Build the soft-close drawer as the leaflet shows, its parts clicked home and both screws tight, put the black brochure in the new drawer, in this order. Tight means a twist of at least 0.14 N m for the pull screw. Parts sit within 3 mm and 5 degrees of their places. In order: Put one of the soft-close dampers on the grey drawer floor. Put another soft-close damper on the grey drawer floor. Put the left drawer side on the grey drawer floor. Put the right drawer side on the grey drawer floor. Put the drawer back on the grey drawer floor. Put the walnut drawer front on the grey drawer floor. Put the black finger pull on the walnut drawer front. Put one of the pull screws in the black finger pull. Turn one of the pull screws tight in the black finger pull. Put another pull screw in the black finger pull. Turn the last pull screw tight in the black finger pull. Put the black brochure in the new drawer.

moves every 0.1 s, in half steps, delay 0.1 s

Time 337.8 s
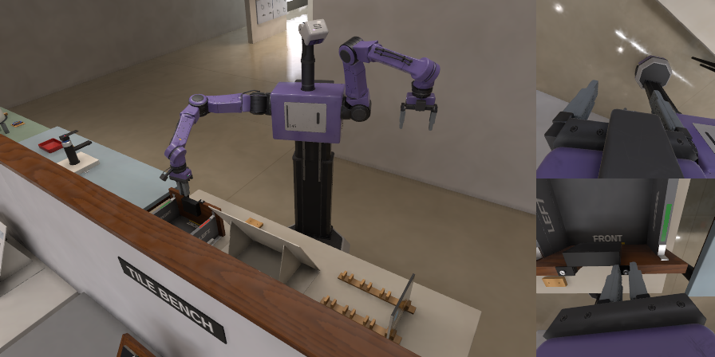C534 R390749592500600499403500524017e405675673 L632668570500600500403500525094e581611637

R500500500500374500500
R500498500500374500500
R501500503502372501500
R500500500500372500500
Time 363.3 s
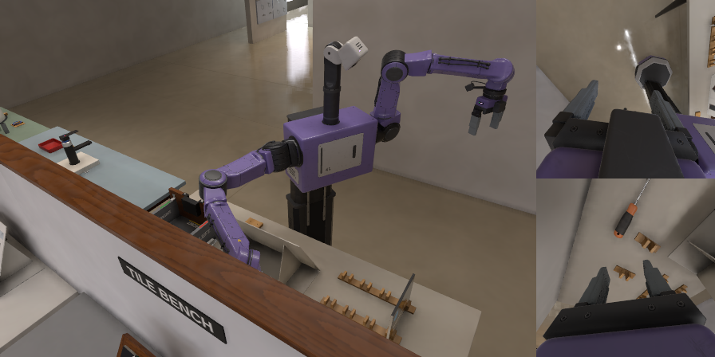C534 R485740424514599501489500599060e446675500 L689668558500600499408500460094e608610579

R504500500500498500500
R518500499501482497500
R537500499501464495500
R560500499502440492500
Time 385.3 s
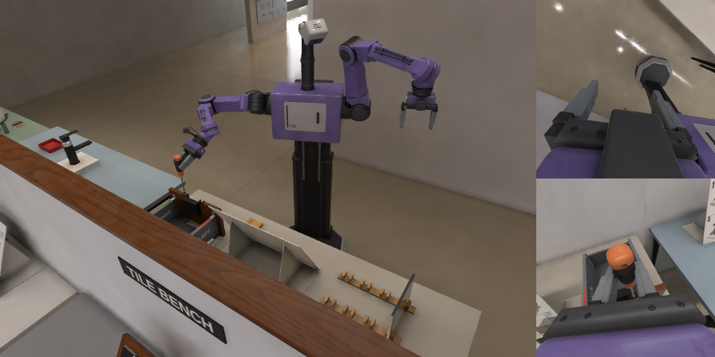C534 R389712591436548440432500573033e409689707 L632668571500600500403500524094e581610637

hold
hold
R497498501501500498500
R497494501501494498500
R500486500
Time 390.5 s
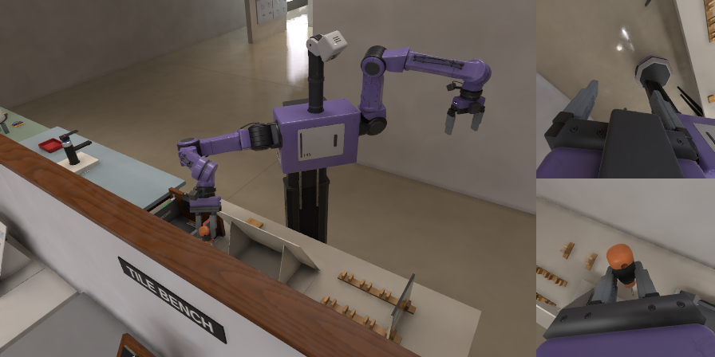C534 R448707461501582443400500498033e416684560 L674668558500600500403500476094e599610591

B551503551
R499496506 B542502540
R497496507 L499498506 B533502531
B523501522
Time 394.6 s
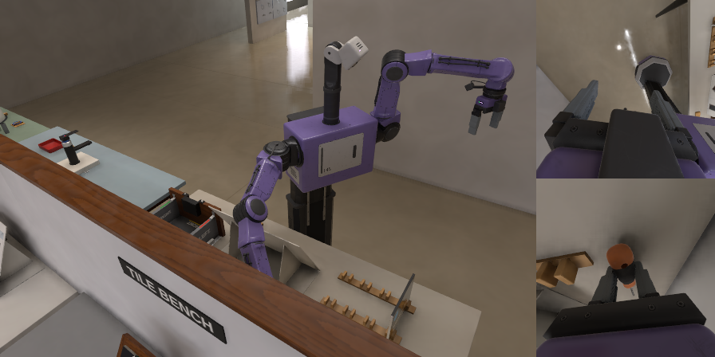C534 R473784426463589526442500419033e477690481 L689668559500600500409500459094e608610580

R498516501
R500520500
R499516498498500501500
hold
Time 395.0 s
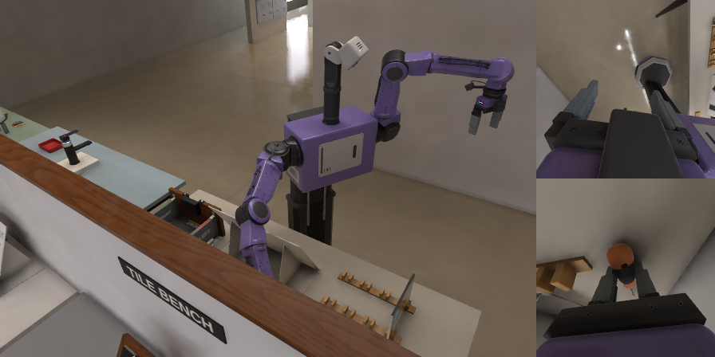C534 R473787426463589526442500419033e479693481 L689668559500600499409500459094e608610580

hold
hold
hold
R500502500500500500522
hold
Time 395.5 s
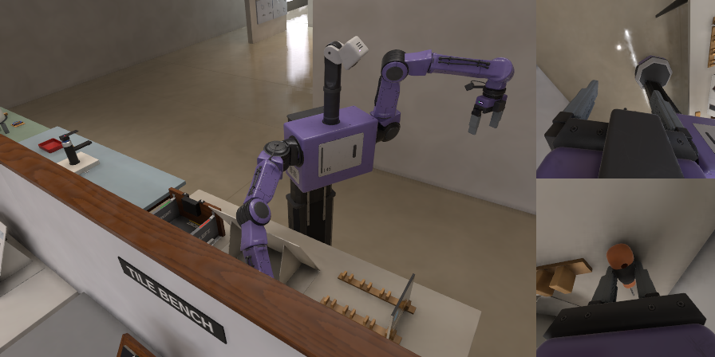C534 R473787426463589526442499419033e479693481 L689668559500600499409500459094e608610580

hold
hold
R498500501
hold
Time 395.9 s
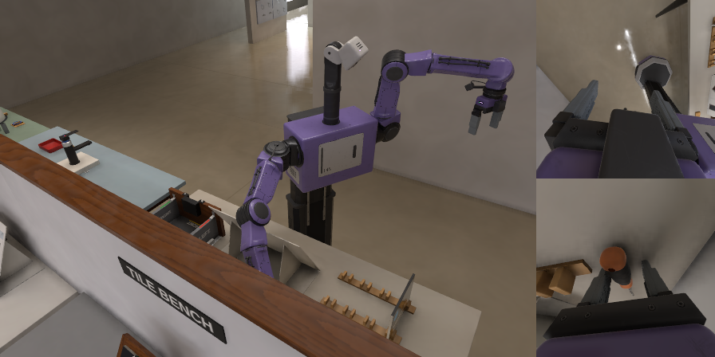C534 R473787426463589526442499419055e479693481 L689668559500600500409500459094e608610580

hold
hold
R500476500
R500450500
R507420500500498500500
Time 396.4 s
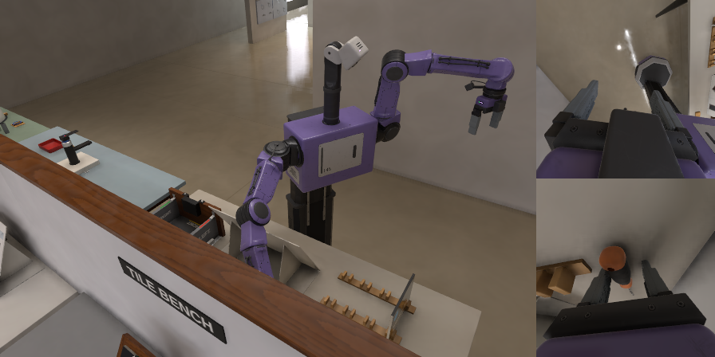C534 R472785426463589526442499419055e477690481 L689668559500600500409500459094e608610580

R516406504499494498500
R530396508499488498500
R546392510500482496485e458432520
R556390513499476494500
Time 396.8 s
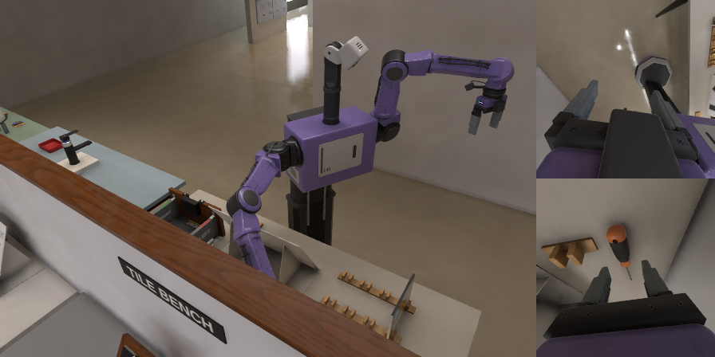C534 R476769427463590523446499416050e469677483 L689668559500600500409500459094e608610580

R564390514498472492500
R566392517498472492500
R568394518499472494500
R573402518499472494500
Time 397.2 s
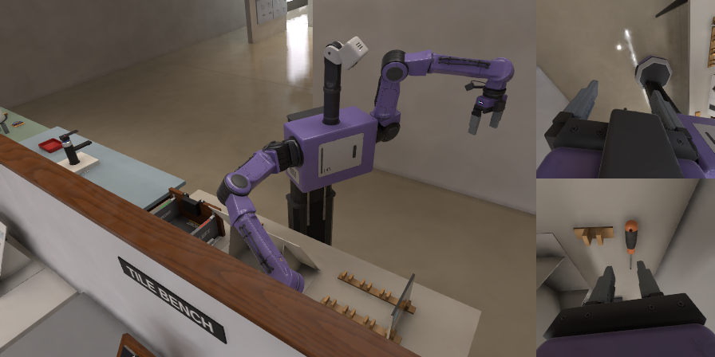C534 R487749429464592515461499408040e464667487 L689668559500600500409500459094e608610580

R580412518498470492500
R587428521499468491500
R593440524499468491500
R601456526501466490500
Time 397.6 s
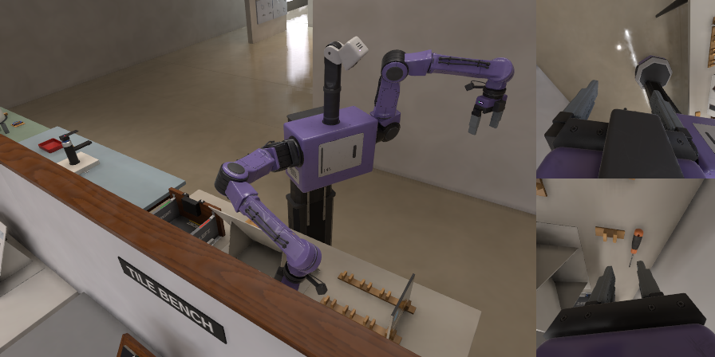C534 R501734433467594506479499402040e465660489 L689668559500600500409500459094e608610580

R608468527500466488500
R617482529500464488500
R622492531500464488500
R625498531500462488500
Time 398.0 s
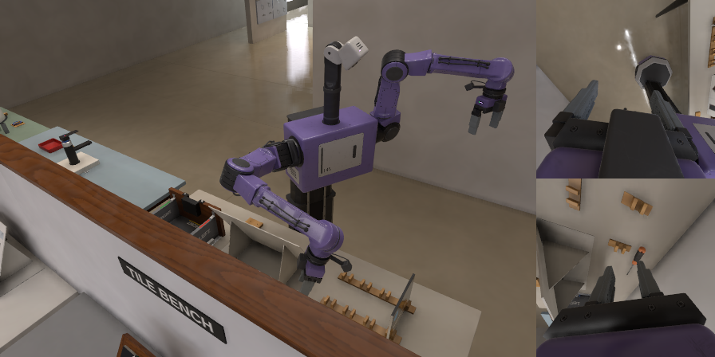C534 R521728438472596499501499400040e472657486 L689668559500600500409500459094e608610580

R626500533502462487500
R627502535503462489500e560508479
R627502535505462488500e567508479
R627502535505462488500e571510482
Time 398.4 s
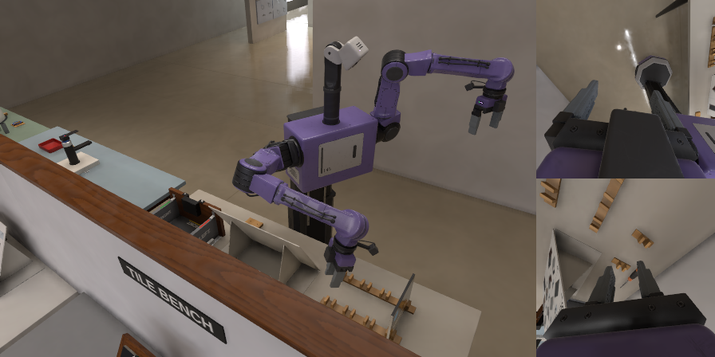C534 R544728443479598494524500403040e483657483 L689668559500600499409500459094e608610580

R627500535505462488500
R627502535505462488500
R627502535505462488500
R627508535506462487500
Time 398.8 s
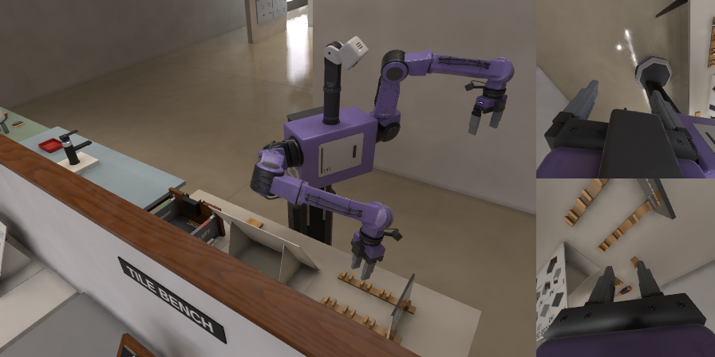C534 R566729450487599494546501411040e498658480 L689668559500600500409500459094e608610580

R627512535507462489500
R627518535507460489500
R622524535507460489500
R617528534506464490500
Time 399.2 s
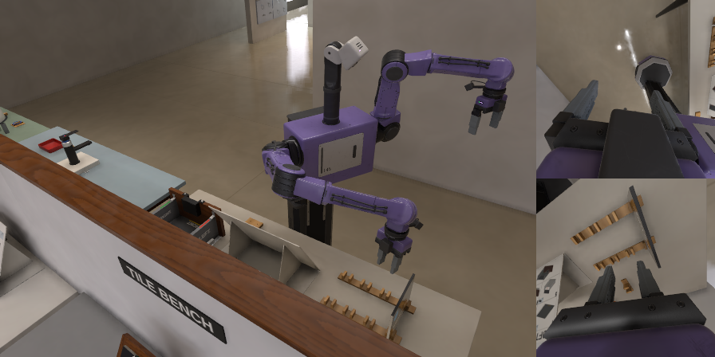C534 R589731456494600496567501425040e515662481 L689668559500600500409500459094e608610580

R606530531507468491500
R580532522506474494500
R555536514504482495500
R529540506502490496500
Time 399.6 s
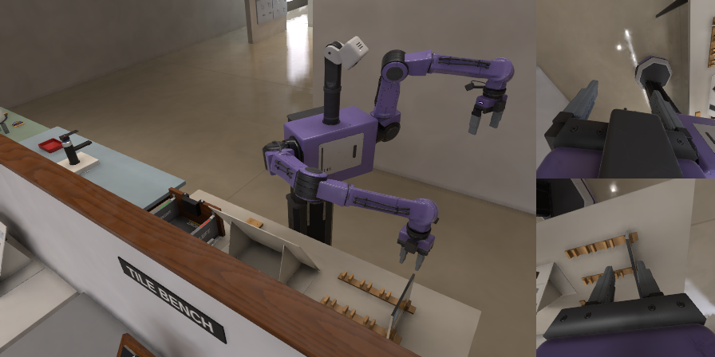C534 R607736462498600500580501440040e529668485 L690668559500600499409500459094e608610580

R513542502
R503532498499498498500
R500516500
hold
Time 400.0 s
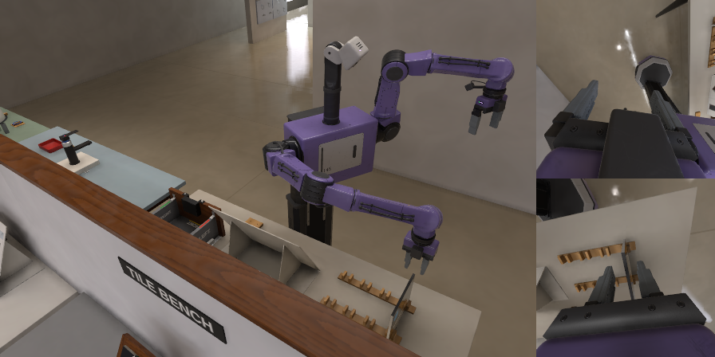C534 R609743462500600500582500442040e531672485 L689668559500600500409500459094e608610580

hold
hold
hold
hold
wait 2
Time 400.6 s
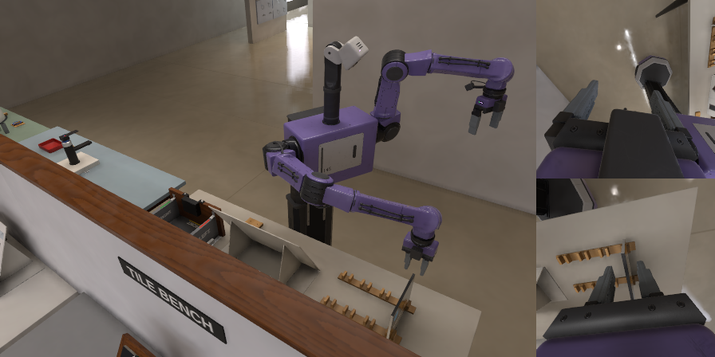C534 R609743462500600500582500442040e530672485 L689668559500600499409500459094e608610580

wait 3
R486506480
R470514460
R451522436
R443526427
R450526434
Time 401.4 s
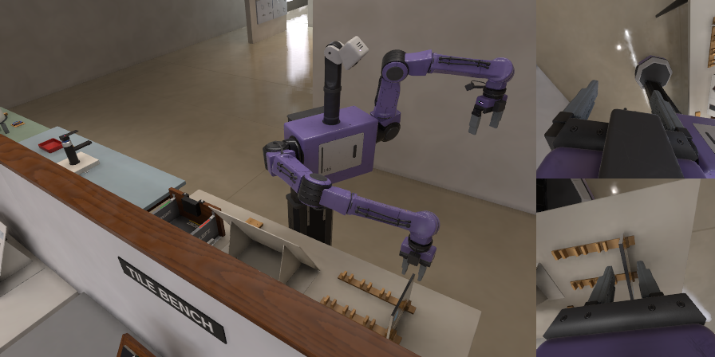C534 R604745455500600500582500442040e526674483 L690668559500600499409500459094e608610580

R463526452
R479532473
R489542485
R495548496
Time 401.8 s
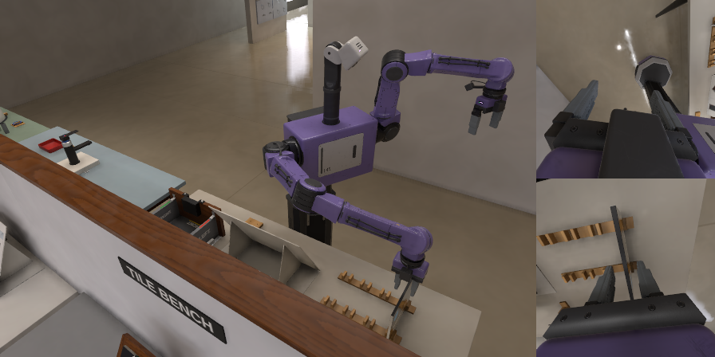C534 R598751446500600500582500442040e524677482 L689668559500600499409500459094e608610580

R498544497
R500530500
hold
hold
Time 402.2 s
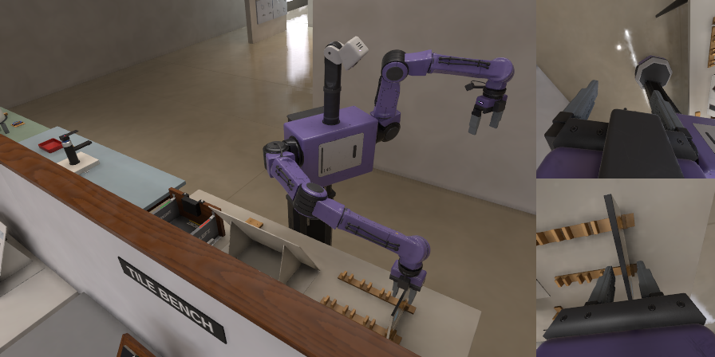C534 R597758446500600500582500442040e525680482 L689668559500600500409500459094e608610580

R498498501500502500460
hold
hold
R500500500
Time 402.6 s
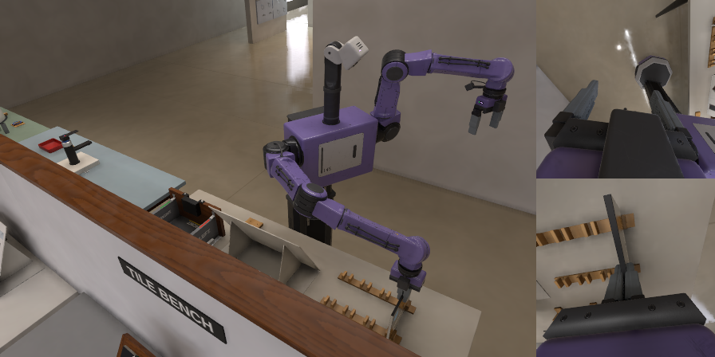C534 R597758446500600500581500442007e525680482 L689668559500600499409500459094e608610580

hold
R500500500
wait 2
R500478500
R500454500
R499426498
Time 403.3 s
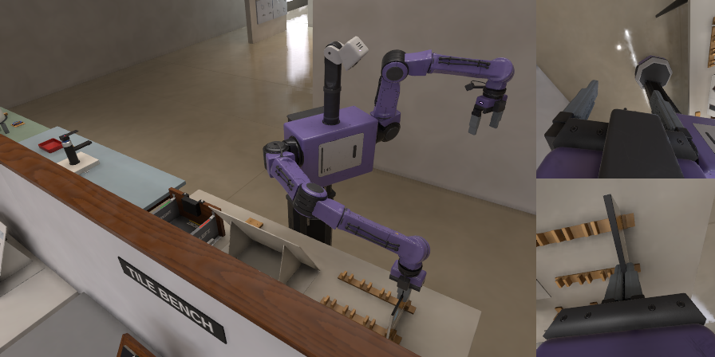C534 R597755446500600500581500442007e524679482 L690668559500600500409500459094e608610580

R494412501500502500500
R480416498501512502500
R463430496505522504500
R436450489507540508500
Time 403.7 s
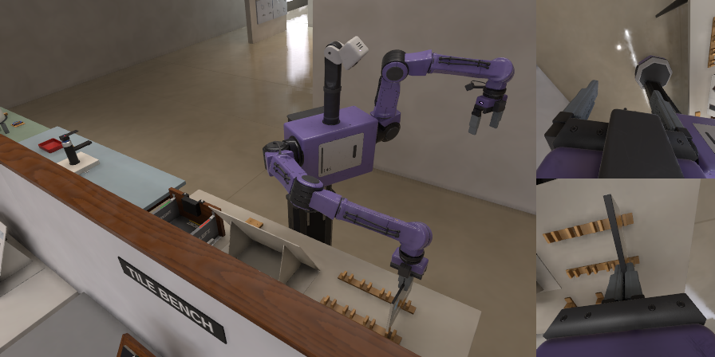C534 R594741446499600501577501437007e520671481 L690668559500600499409500459094e608610580

R410464485510556508500
R393476484512566509500
R391486485514566508500
R409494486513556506500
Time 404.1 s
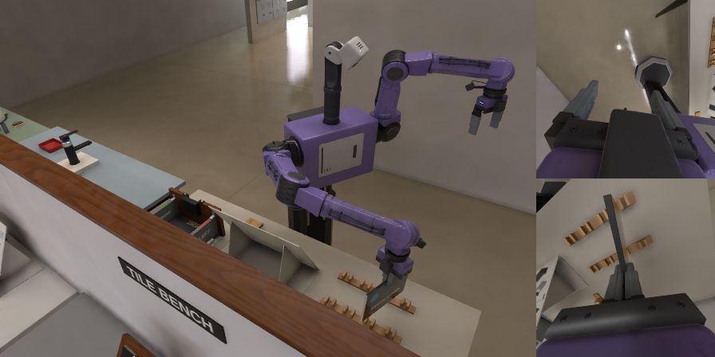C534 R577736443496600508549509414007e507667479 L689668559500600500409500459094e608610580

R432498491510542506500
R462498494505524504500
hold
hold
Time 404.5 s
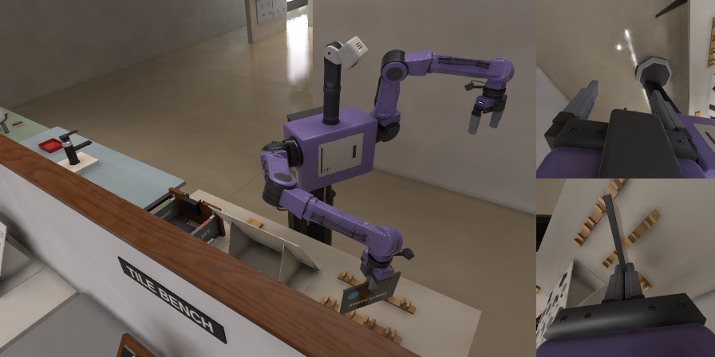C534 R568735441496599513532514406007e501666478 L689668559500600500409500459094e608610580

hold
R498500501
hold
B500500495
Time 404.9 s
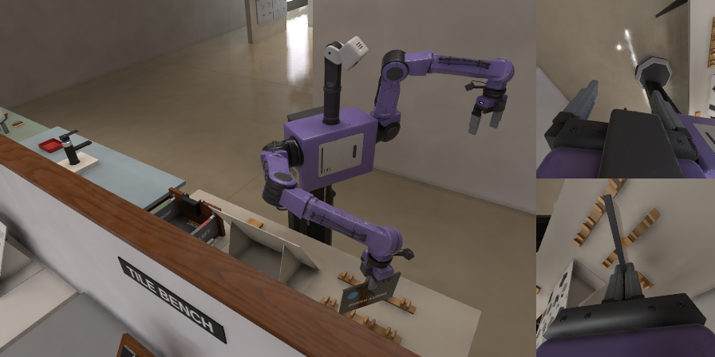C534 R568735441495599513532514406007e501666478 L689668559500600500409500459094e608610580

B500500487
B500500476
R497498499 B500500466
L496498498 B500500457
